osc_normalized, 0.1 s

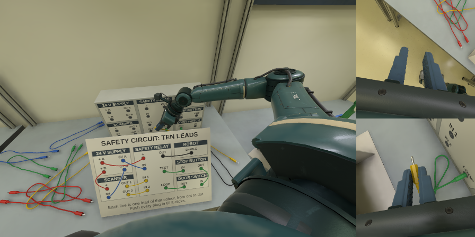R 507 -240 164, 39 41 -82, 72 -69 0, 11. L 337 418 374, 44 0 -90, 0 -100 0, 25. Base. Head -37 40. Camera 97 -51 588, 61 -46 -64, -60 -80 0

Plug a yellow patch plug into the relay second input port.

[0.041, 0.014, -0.035, -0.013, 0.016, -0.199, 1.00, 0.000, 0.000, 0.000, 0.000, 0.000, 0.000, 0.55, 0.000, 0.000, 0.000, 0.000, 0.000]
